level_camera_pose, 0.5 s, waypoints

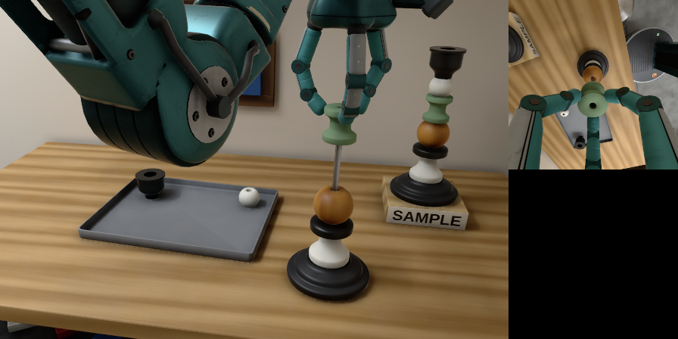R 107 149 530, 0 100 -1, -85 0 -52, 37, tips 0 -27 152, 22 13 152, -23 13 152. Base. Camera 1249, 0 40 92, 100 -1 0
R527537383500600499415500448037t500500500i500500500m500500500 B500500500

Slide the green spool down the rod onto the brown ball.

R527553383500600500415500448022t500510497i487493495m512492495
